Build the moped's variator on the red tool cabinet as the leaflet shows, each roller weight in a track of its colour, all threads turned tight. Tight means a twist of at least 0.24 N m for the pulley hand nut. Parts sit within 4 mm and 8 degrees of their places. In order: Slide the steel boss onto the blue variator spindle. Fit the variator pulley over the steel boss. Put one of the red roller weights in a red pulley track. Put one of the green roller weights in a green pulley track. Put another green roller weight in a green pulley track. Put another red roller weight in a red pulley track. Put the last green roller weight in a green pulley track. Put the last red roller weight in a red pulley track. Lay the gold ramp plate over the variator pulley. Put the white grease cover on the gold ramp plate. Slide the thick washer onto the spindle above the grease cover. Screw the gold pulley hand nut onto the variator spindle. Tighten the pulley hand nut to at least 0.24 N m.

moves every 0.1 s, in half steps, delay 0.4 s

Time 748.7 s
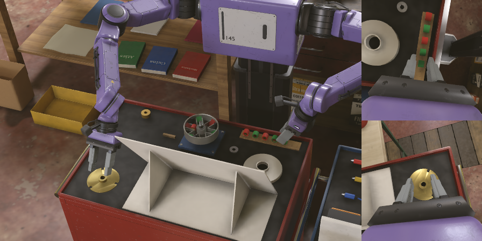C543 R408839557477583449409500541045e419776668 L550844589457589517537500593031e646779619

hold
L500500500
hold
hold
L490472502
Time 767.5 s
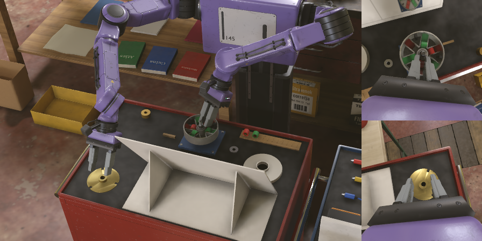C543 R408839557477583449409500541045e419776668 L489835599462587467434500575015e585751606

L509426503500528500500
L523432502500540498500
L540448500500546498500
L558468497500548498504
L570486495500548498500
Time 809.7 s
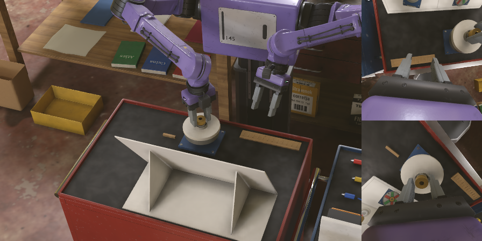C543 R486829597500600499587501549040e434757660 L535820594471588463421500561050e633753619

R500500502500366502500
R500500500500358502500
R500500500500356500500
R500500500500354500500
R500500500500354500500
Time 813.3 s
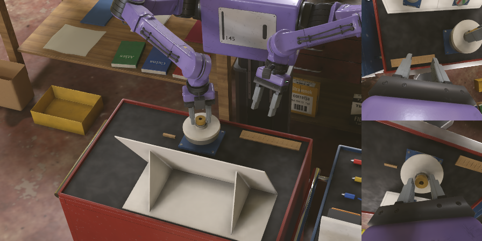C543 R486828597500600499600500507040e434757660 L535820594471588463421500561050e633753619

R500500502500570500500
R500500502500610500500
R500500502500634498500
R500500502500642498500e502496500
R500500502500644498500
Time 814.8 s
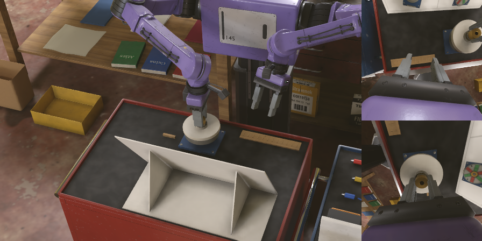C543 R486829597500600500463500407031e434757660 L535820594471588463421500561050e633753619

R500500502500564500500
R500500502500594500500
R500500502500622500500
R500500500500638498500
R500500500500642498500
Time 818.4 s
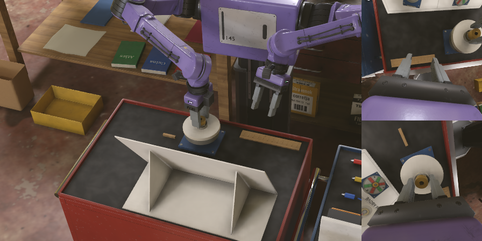C543 R486829597499600499544501590040e434757660 L535820594471588463421500561050e633753619

R500500500500354502500
R500500500500356500500
R500500500500356500500
R500500500500356500500
R500500500500354500500
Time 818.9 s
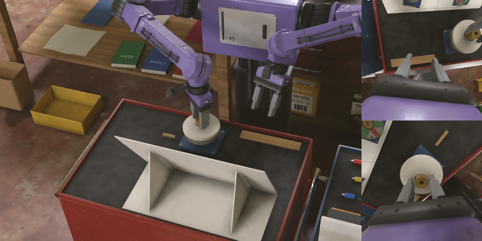C543 R486829597500600500444500583040e434757660 L535820594471588463421500561050e633753619

R500500500500354500500
R500500500500354500500
R500500500500356500500
R500500500500356502500
R500500500500356502500
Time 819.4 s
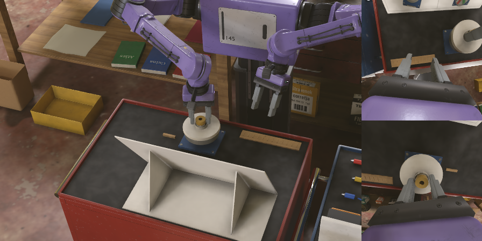C543 R486829597500600499400500494040e434757660 L535820594471588463421500561050e633753619

R500498500500354502500
R500498502500354500500
R500500502500354500500
R500500500500356500500
R500500500500356500500
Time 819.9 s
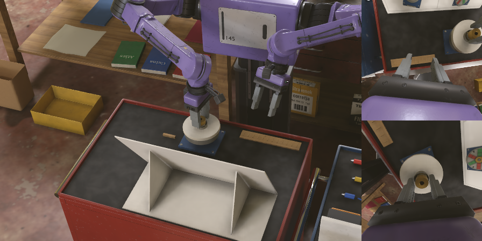C543 R486829597499600499455499411040e434757660 L535820594471588463421500561050e633753619

R500500500500356502500
R500500500500362502500
R500500500500400502500
hold
hold
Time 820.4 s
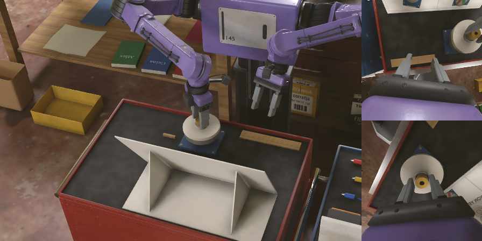C543 R486829597500600499554499416040e434757660 L535820594471588463421500561050e633753619

R500500500500496500488
hold
hold
hold
R500500500500508500500
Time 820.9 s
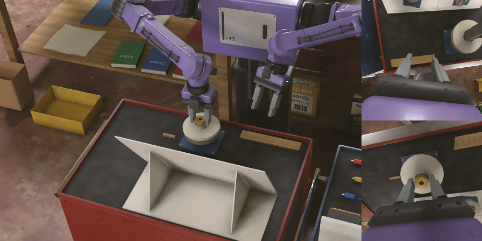C543 R486829597499600499594500465040e434757660 L535820594471588463421500561050e633753619

R500500500500546500500
R500500500500590498500
R500500500500624498500
R500500500500640498500e502496502
R500500500500644498500
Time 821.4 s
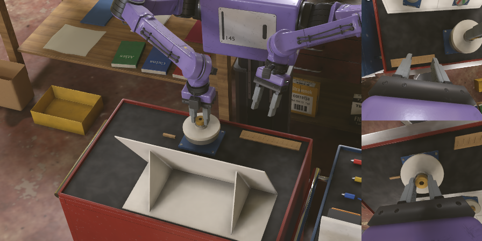C543 R486829597499600499593500464032e434757660 L535820594471588463421500561050e633753619

R500500500500644498500
R500500500500644498500
R500500500500646500500
R500500500500646500500
R500500500500646500500
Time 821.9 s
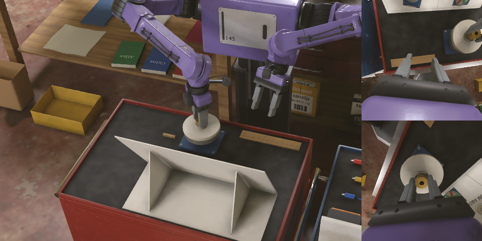C543 R486829597500600500530500405032e434757660 L535820594471588463421500561050e633753619

R500500502498644500500
R500500502498644500500
R500500502500646500500
R500500502500646498500
R500500502500646498500
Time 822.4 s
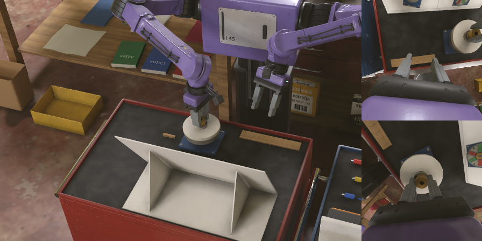C543 R486829597500600500433500426032e434757660 L535820594471588463421500561050e633753619

R500500502500644498500
R500500502500644498500
R500500502500646498500
R500500502500646498500
R502500502500646498500
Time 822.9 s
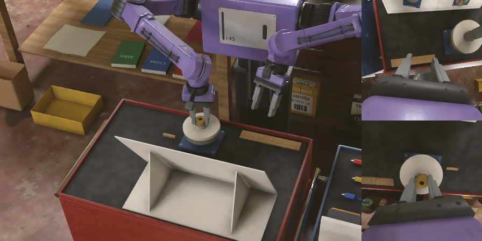C543 R486829597500600499401500510032e434757660 L535820594471588463421500561050e633753619

R502500502500644498500
R502500502500644498500e504494499
R502500502500646498500
R502500502500646498500
R502500500500646498500
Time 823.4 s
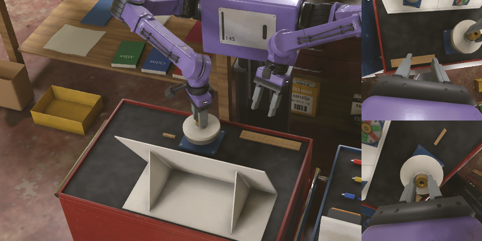C543 R486829597500600499469501595032e434758660 L535820594471588463421500561050e633753619

R500500500500638498500
R500500500500598500500
R500500500502554500500
hold
hold
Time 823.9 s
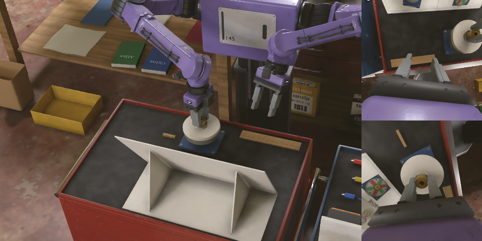C543 R486829597500600499566501575032e434757660 L535820594471588463421500561050e633753619

hold
hold
R502500500500500498510
R502500500500500498508
hold
R500500502500500500500
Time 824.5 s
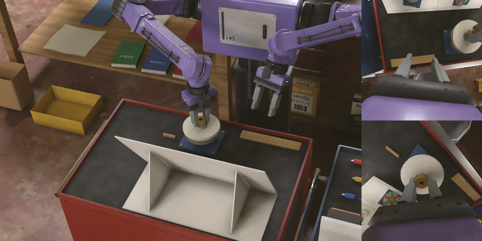C543 R486829597499600500587501549032e434757660 L535820594471588463421500561050e633753619

R500498502500476500500
R500498500500432502500
R500498500500390502500
R500500500500366502500
R500500500500358500500
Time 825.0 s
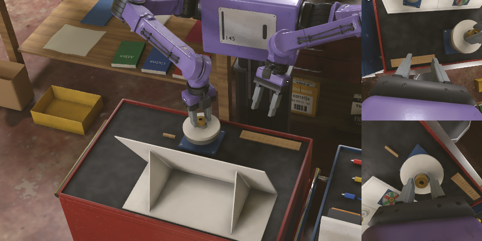C543 R487829597500600500587500550040e434757660 L535820594471588463421500561050e633753619

R500500500500356500500
R498500500500354500500
R500500500500354500500
R500500500500354500500
R500500500500356502500
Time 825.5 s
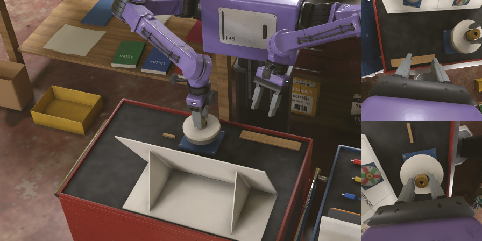C543 R487829597500600500524501597040e434757660 L535820594471588463421500561050e633753619

R500500500498356502500
R500500500500354500500
R500500500500354500500
R500500500500354500500
R500500500500356500500
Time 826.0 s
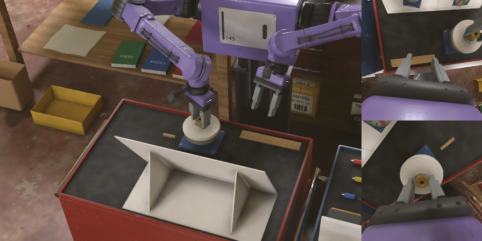C543 R486829597500600500428500570040e434757660 L535820594471588463421500561050e633753619

R500500500500356502500
R500498500500356502500
R500498500500354500500
R500500502500354500500
R500500502500354500500
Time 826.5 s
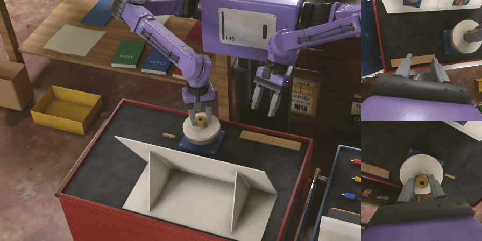C543 R486829597500600500404500473040e434757660 L535820594471588463421500561050e633753619

R500500500500356500500
R500500500500356502500
R500500500500356502500
R500500500500354502500
R500500500500354500500
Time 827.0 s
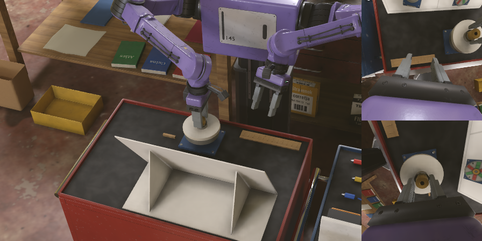C543 R486829597500600499475499403040e434757660 L535820594471588463421500561050e633753619

R500500500500354500500
R498500500500380500500
R498500500500424502500
hold
hold
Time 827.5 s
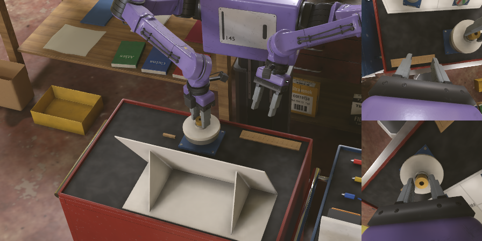C543 R487829597500600499571500429040e434757660 L535820594471588463421500561050e633753619

R500498500500498500488
hold
hold
hold
R500500500500526500500
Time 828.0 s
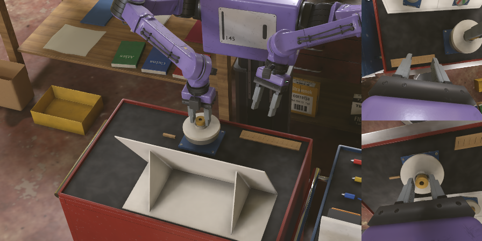C543 R486829597499600499594500466040e434757660 L535820594471588463421500561050e633753619

R500500500500570498500
R500500500500610498500
R500500500500634498500
R500500500500642498500
R500500500500644498500e502494502
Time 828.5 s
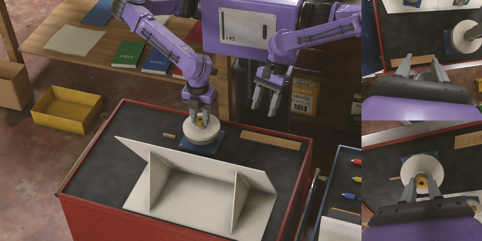C543 R486829597499600499592500460031e434757660 L535820594471588463421500561050e633753619

R500500500500628500500
R500500500500600500500
R500500500500572500500
R500500500500556500500
R500500500500550500500
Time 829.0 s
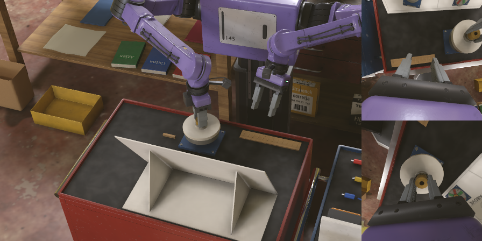C543 R486829597500600500521500402031e434758660 L535820594471588463421500561050e633753619

R500500500500548500500
R500500502500564500500
R500500502500594500500
R500500502500622500500
R500500502500638500500
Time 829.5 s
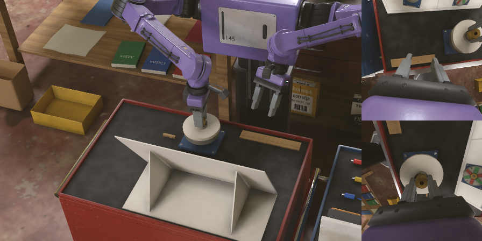C543 R486829597500600500470499405031e434757660 L535820594471588463421500561050e633753619

R500500502498642498500
R500500502498644498500
R500500502500644498500
R500500502500646498500
R500500502502646498500
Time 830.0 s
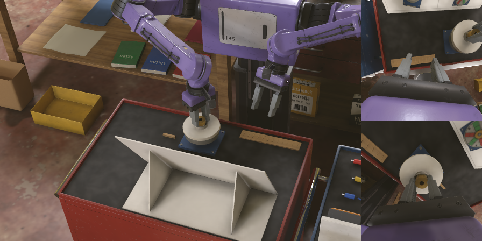C543 R486829597499600500413499450031e434757660 L535820594471588463421500561050e633753619

R500500502500646498500
R500500502500646498500
R502500502500644498500
R502500502500644498500
R502500502500644498500
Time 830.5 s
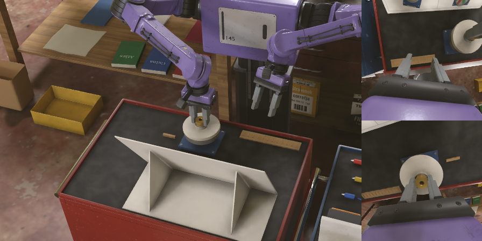C543 R486829597500600499409500540031e434757660 L535820594471588463421500561050e633753619

R502500502500646498500
R502500502500646498500
R502500500500646498500
R502500500500644498500
R502500500500620498500
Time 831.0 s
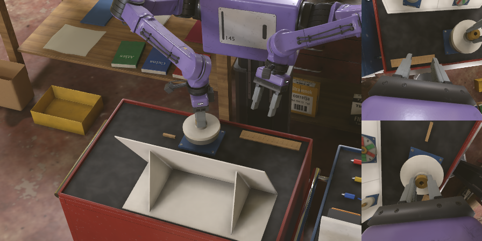C543 R486829597500600499499501600031e434757660 L535820594471588463421500561050e633753619

R502500500500576500500
hold
hold
hold
hold
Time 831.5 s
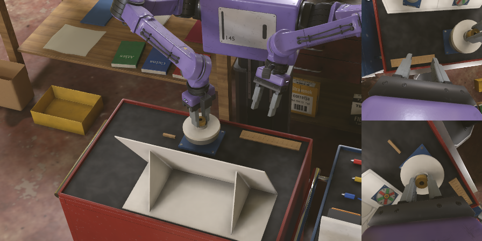C543 R486829597499600499582501557031e434758660 L535820594471588463421500561050e633753619

R500500500500500500510
R500500500500500500509
hold
hold
R500498500500492500500
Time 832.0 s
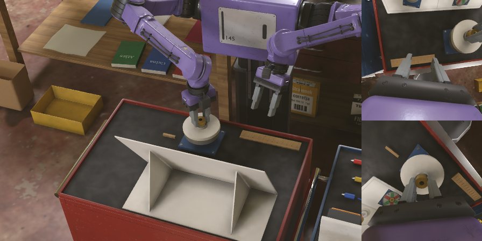C543 R486829597499600499587501549031e434758660 L535820594471588463421500561050e633753619

R500498500500456500500
R500498500500414500500
R500500502500382500500
R500500502500368500500
R500500500500364500500
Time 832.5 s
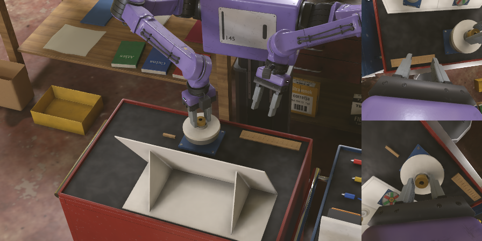C543 R486829597499600499586501551040e434758660 L535820594471588463421500561050e633753619

R500500500500364502500
R500500500500364502500
R500500500500364502500
R500500500500364500500
R500500500500364500500
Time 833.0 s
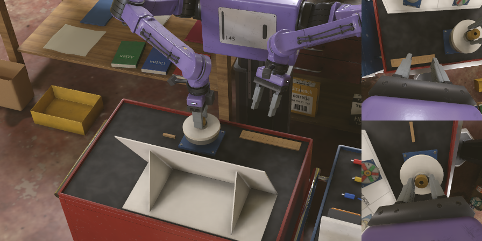C543 R486829597500600499519501598040e433758660 L535820594471588463421500561050e633753619

R500500500500362500500
R500500500500362502500
R500500500500362502500
R500500500500364500500
R500500500500364500500
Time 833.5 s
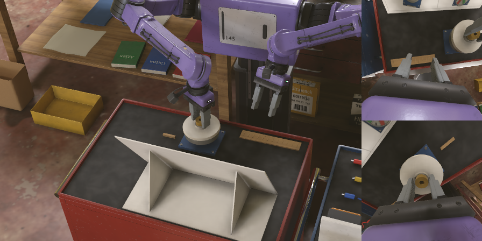C543 R486829597500600500436500577040e434758660 L535820594471588463421500561050e633753619

R500500500500364500500
R500500500500364500500
R500498500500364500500
R500498500500362500500
R500498500500362500500
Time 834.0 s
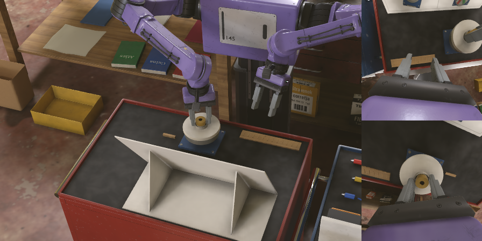C543 R486829597500600500402500480040e434758660 L535820594471588463421500561050e633753619

R500500500500362500500
R500500500500364502500
R500500500500364502500
R500500502500364502500
R500500502500364500500
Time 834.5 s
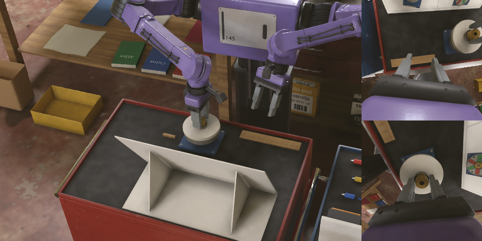C543 R486829597500600500454499411040e434758660 L535820594471588463421500561050e633753619

R500500500500364500500
R500500500500364500500
R500500500500370500500
R500500500500406500500
hold
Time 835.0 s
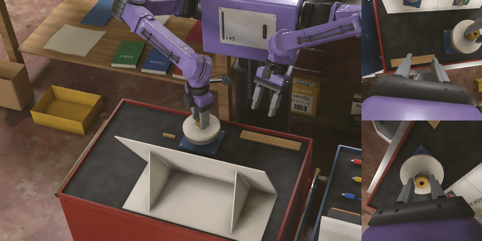C543 R486829597499600499556500417040e434758660 L535820594471588463421500561050e633753619

hold
R500500500500496502460
hold
hold
R500500500500500500500
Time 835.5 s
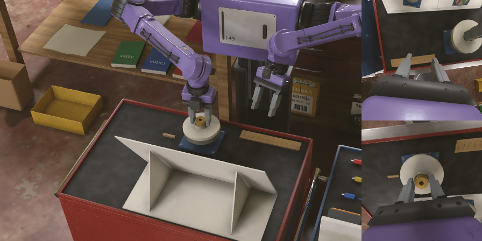C543 R487829597500600499596500473040e433758660 L535820594471588463421500561050e633753619

R500500500500508500500
R500500500500546500500
R500500500500590500500
R500500500500624498500e504494501
R500500500500638498500
R500500500500644498500
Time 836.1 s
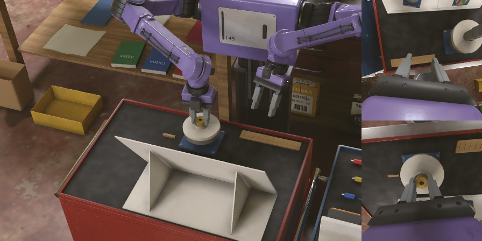C543 R486829597500600499597500474031e434758660 L535820594471588463421500561050e633753619

R500500500500646498500
R500500500500646498500
R500500500498646498500
R500500500498644498500
R500500500498640500500
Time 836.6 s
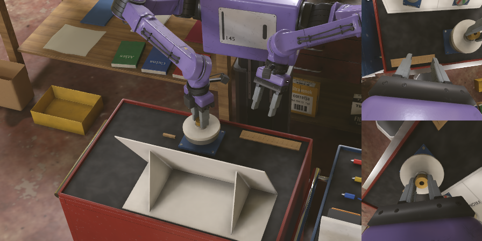C543 R486829597499600500548500412031e434757660 L535820594471588463421500561050e633753619

R500500500498614500500
R500500502500584500500
R500500502500562500500
R500500502500552500500
R500500502498550500500
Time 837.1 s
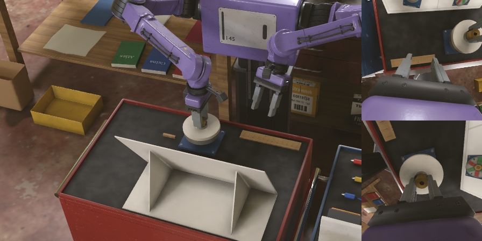C543 R486830597500600500449500414031e434757660 L535820594471588463421500561050e633753619

R500500502498554500500
R500500502500578500500
R500500502500608500500
R500500502500630500500
R500500502500640498500
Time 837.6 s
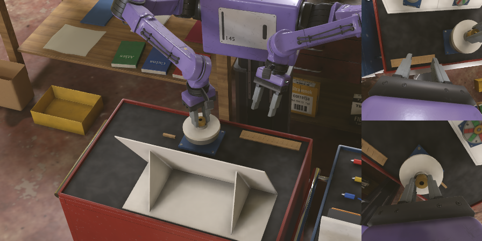C543 R486830597500600500415500447031e434757660 L535820594471588463421500561050e633753619

R500500502500644498500
R500500502500642498500
R500500502500624498500
R502500502500602498500
R502500502500586498500
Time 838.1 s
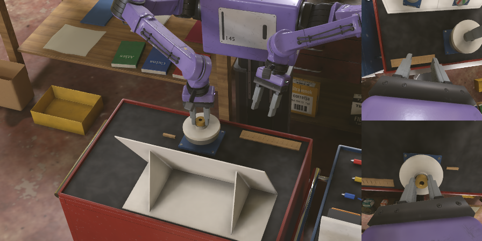C543 R486830597499600499403500522031e434757660 L535820594471588463421500561050e633753619

R502500502500578498500
R502500502500576498500
R502500502500576498500
R502500502498576498500
R502500500498578500500
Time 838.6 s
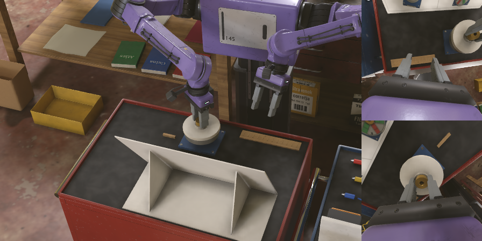C543 R486830597499600500453500588031e434757660 L535820594471588463421500561050e633753619

R500500500500578500500
R498500500500576500500
R498500500500576498500
R498500502500576498500
R500500500500488500500
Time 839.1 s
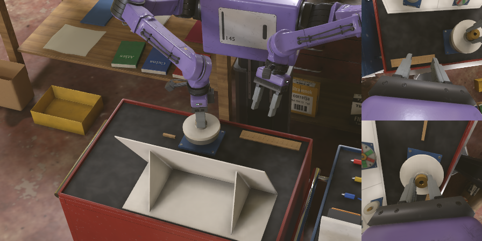C543 R487830597500600499506501600031e434758660 L535820594471588463421500561050e633753619

hold
hold
hold
hold
R500500500500496500519
